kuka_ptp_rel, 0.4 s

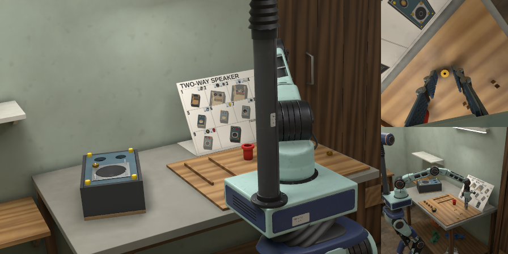R joints 25 67 -10 50 10 64 -3, 620 -325 34, 0 0 -100, -49 -87 0, 40. Torso joints 355. Base. Camera -1165 812 796, 87 -39 -31, -43 -90 -7

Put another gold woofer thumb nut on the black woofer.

PTP_REL {A1 0.02, A2 0.08, A3 0.01, A4 -0.12, A5 0.01, A6 0.09, A7 0.01}
GRIP(8.1)
